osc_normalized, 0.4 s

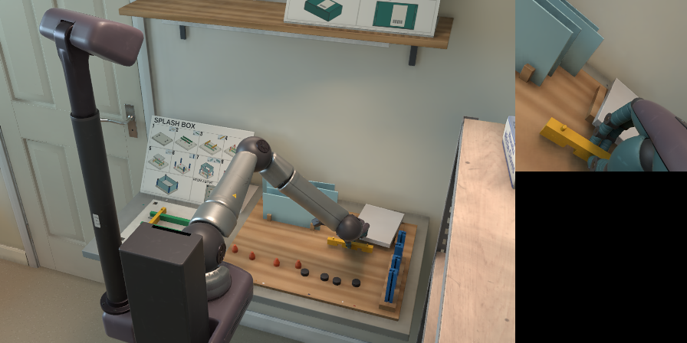R 614 -257 46, 21 0 -98, 98 0 21, 8, tips 15 35 124, 24 58 125, 7 58 125, -9 41 57, -21 41 52. Base. Camera -816 -474 1202, 80 30 -53, 35 -94 -1

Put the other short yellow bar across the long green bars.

[-0.126, 0.601, 0.077, -0.012, 0.008, 0.118, 1.00, 0.000, 0.000, 0.000, 0.000, 0.000, 0.000, 0.000, 0.000, 0.000, -0.003, 0.015, -0.008, 0.000, 0.000, 0.000, 0.000, 0.000, 0.000]
